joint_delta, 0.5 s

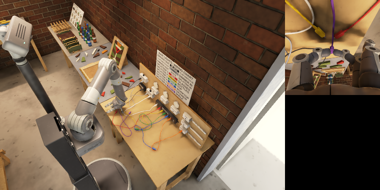R joints -34 63 -4 111 -61 -33 -55, 442 351 882, 0 47 -88, -98 19 10, 5, tips 0 -17 158, 30 105 172, 0 12 160, -30 100 174. Torso joints 987. Base. Camera 19 -713 2280, 38 56 -74, 83 -56 0

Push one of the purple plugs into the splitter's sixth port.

R497386529520361514683495t500513492i500499500m500480488r500494503 T501 B500500500
